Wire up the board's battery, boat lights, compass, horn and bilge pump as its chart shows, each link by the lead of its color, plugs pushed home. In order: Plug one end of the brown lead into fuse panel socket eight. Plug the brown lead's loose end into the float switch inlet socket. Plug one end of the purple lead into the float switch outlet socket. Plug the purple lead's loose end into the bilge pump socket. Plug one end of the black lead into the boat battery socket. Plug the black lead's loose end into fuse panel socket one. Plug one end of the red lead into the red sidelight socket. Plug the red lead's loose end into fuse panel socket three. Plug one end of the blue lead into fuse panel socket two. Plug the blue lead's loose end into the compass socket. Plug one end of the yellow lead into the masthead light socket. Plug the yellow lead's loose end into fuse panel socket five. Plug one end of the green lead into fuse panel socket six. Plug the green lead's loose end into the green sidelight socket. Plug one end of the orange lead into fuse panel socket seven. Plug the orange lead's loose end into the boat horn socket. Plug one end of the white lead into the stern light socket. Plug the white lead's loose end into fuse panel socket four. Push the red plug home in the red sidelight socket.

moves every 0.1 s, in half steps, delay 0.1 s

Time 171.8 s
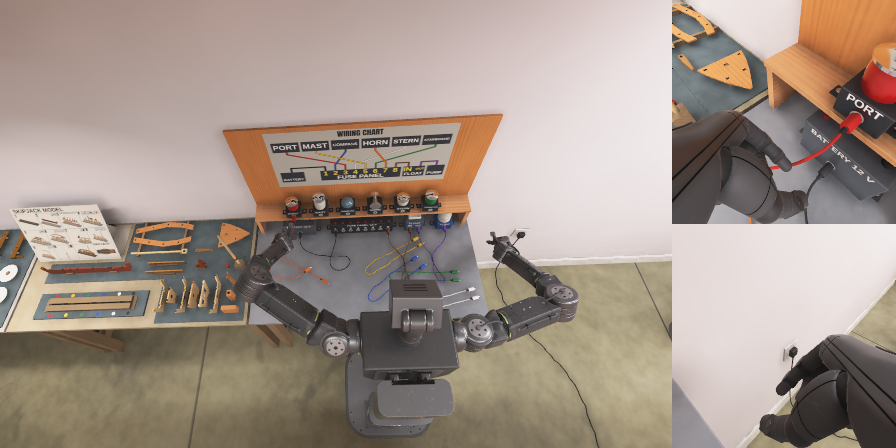C560 R652856435467581548591514539012t513522605i513557606m505536562r491533556l482533550e662782340 L431836436547578541587467463012t513478605i513443606m505464562r491466556l482467550e421748350

L466524459484522513500e467540464
L463530449481528513500e462550456
L464536440476536513500e461558451
L466540430474542509500e462564443
L472544419472550505500e463570437
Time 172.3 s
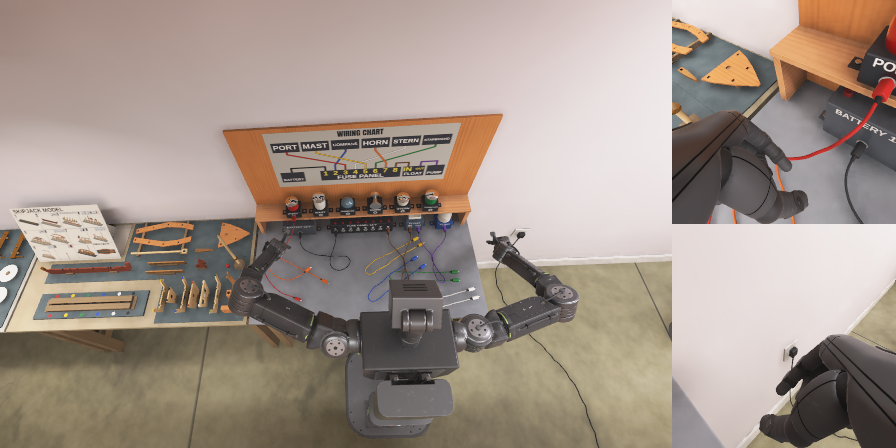C560 R652856435467581548591514539012t513522605i513557606m505536562r491533556l482533550e662782340 L424842427545586523583470452012t513478605i513443606m505464562r491466556l482467550e415756343

L477544411473558500500e466574430
L485544404476566495500e470582428
L494542401481572489500e478582423
L503540399488578482500
L509534401496580478500
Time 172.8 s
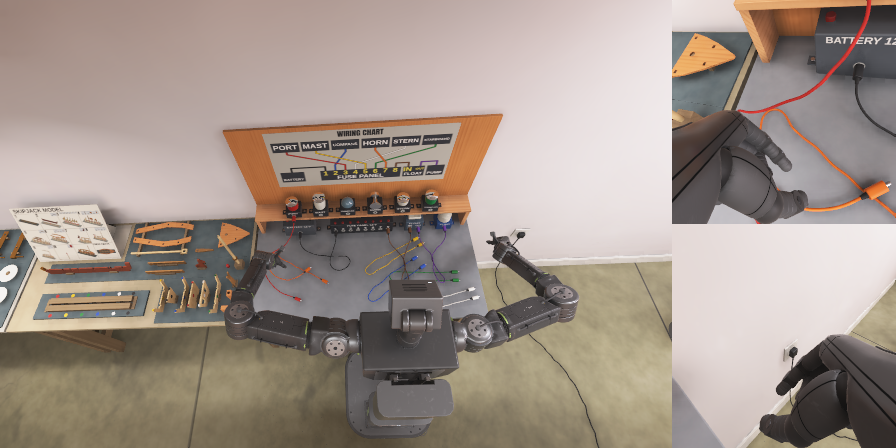C560 R652856435467581548591514539012t513522605i513557606m505536562r491533556l482533550e662782340 L420851408548587489558459429011t513478605i513443606m505464562r491466556l482467550e408771328

L515528403507582473500e497582424
L520522409518582471500e505582427
L521516415528580471500e511576429
L523512423535574471500e516572433
L521508432540566474500e519568442
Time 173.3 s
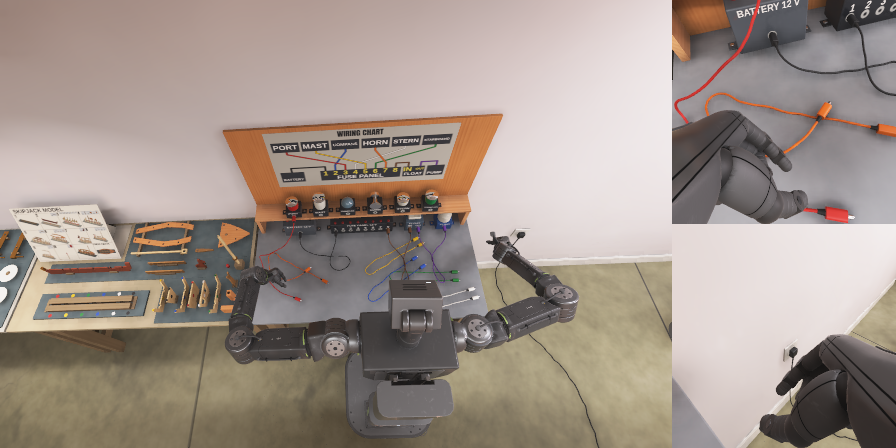C560 R652856435467581548591514539012t513522605i513557606m505536562r491533556l482533550e662782340 L423856390551580468505460408011t513478605i513444606m505464562r491466556l482467550e407788313

L520506441543558477500e520558448
L517502451544550480500e520552458
L513502460542540483500e518540464
L512500469535532485500
L509500477527522490500
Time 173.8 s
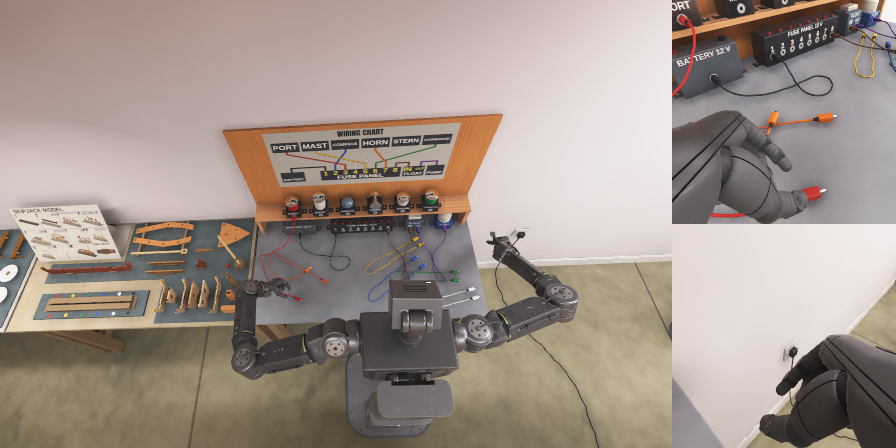C560 R652856435467581548591514539012t513522605i513557606m505536562r491533556l482533550e662782340 L426857380552581473467490406011t513478605i513444606m505464562r491466556l482467550e411800302

L506500485516514494500
hold
hold
hold
hold
L501526498503500500500t500502500i500498500
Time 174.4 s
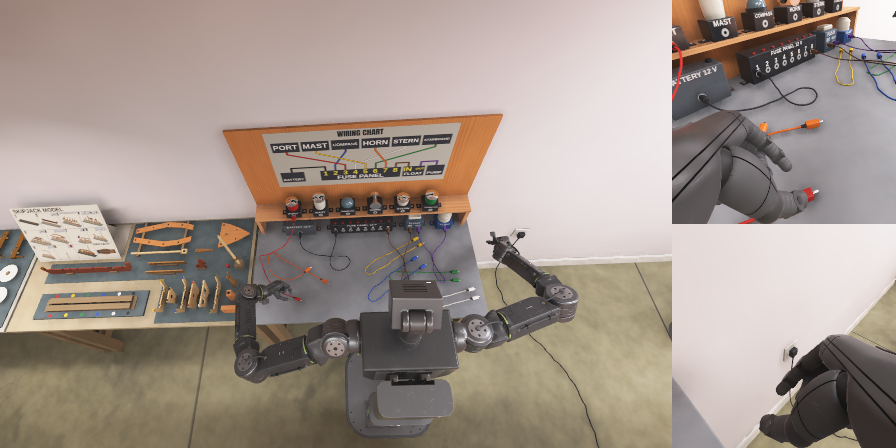C560 R652856435467581548591514539012t513522605i513557606m505536562r491533556l482533550e662782340 L427857378552582476459499409011t513478605i513444606m505464562r491466556l482467550e413804299

L501550498
L501552498
hold
hold
hold
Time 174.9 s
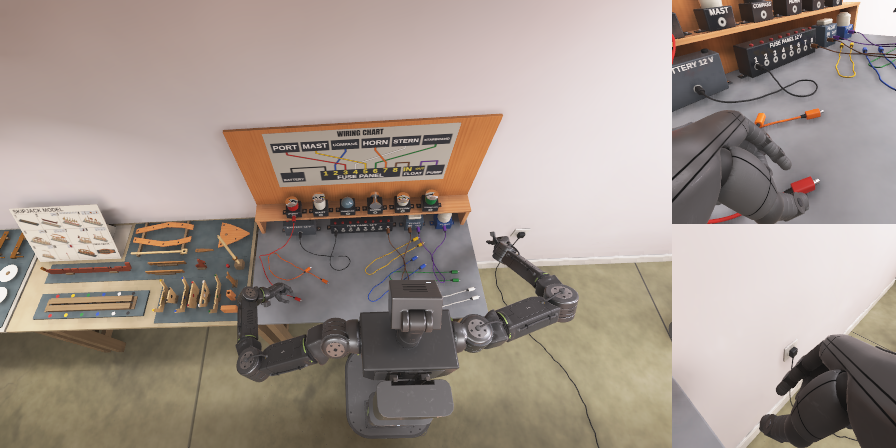C560 R652856435467581548591514539012t513522605i513557606m505536562r491533556l482533550e662782340 L427864378553582477459501409014t512480605i513442606m505464562r491466556l482467550e414807300

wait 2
L506506502
L511516505
L521528512
L527540514e503516520
L525550513
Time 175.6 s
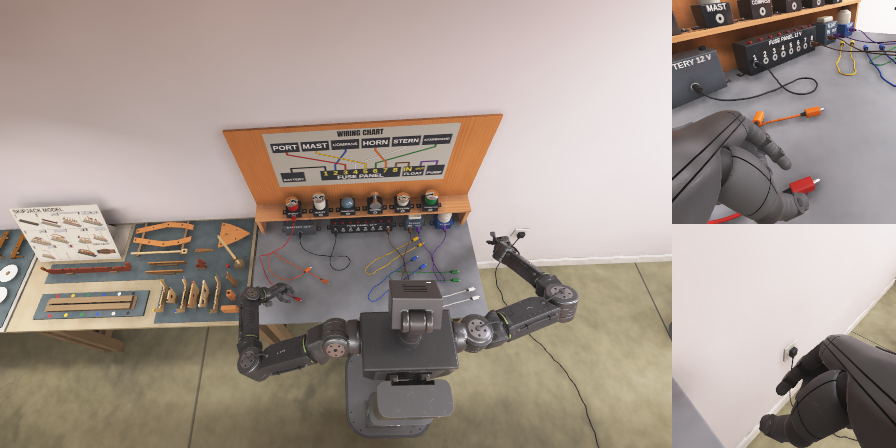C560 R652856435467581548591514539012t513522605i513557606m505536562r491533556l482533550e662782340 L429867379552582477459500409014t512480605i513442606m505464562r491466556l482467550e414808301

L519554508500498500500
L511548505
L504536501
L502520501
hold
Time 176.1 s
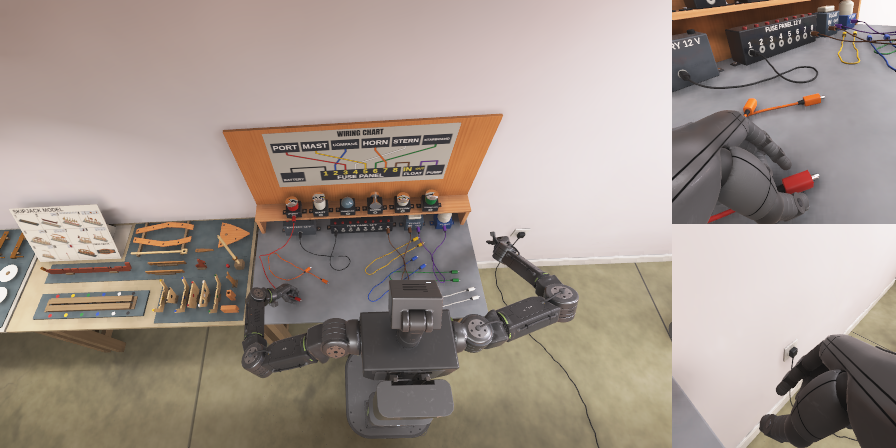C560 R652856435467581548591514539012t513522605i513557606m505536562r491533556l482533550e662782340 L432876381553582477460500409014t512480605i513442606m505464563r491466556l482467550e416813305

hold
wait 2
Lt500494500i500506500
hold
Lt500494500i500506500
Lt500494500i501507500
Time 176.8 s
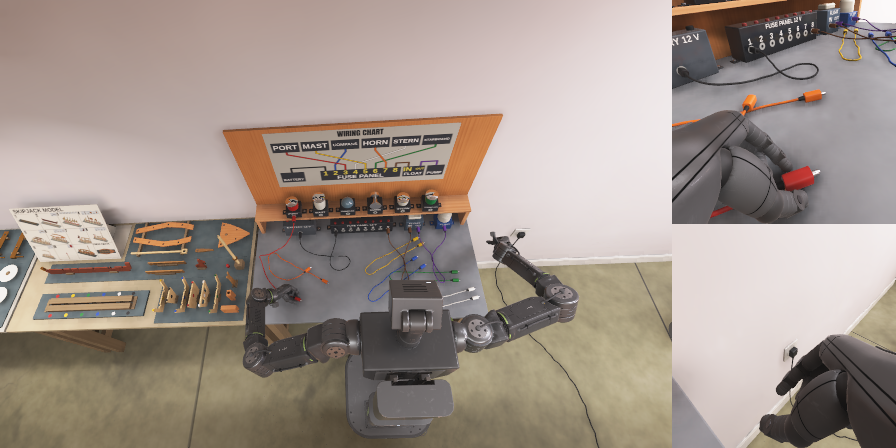C560 R652856435467581548591514539012t513522605i513557606m505536562r491533556l482533550e662782340 L432877381553582477460500408009t513476605i513446606m505464562r491466556l482467550e416813305

Lt500495500i501506500
Li500506500
Lt500494498i501506498m500500499r500500499
Lt500490496i501510495m500500498r500500497l501499498
Lt500492497i501508496m500500497
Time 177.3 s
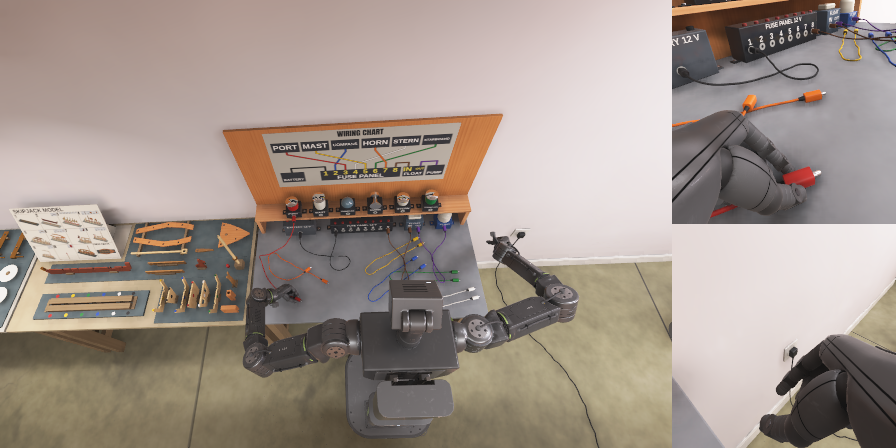C560 R652856435467581548591514539012t513522605i513557606m505536562r491533556l482533550e662782340 L432877381553582477460500408003t513473605i513450607m505464562r491466556l482467550e416813305

L500500497t500494498i501506498l501500498
Lm500500497r500500498l500500498
Lr500500498l500500498
Lm500500497r500500498
hold
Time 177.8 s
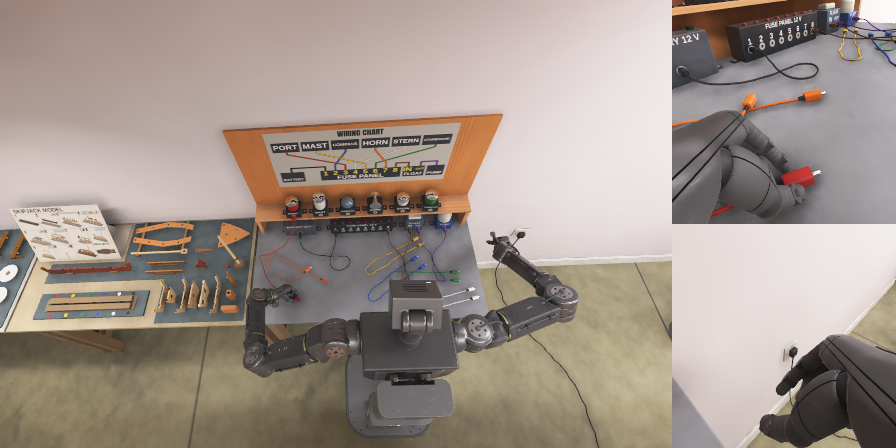C560 R652856435467581548591514539012t513522605i513557606m505536562r491533556l482533550e662782340 L432877381553582477460500408003t513472605i513450606m505463558r491466552l482467547e416813305

hold
L496478502500492500500
L491458506497482500500
L490448510493464503500
L494450515488446504500
L497458518483430503500t501493498r500499499l500499499e485442455
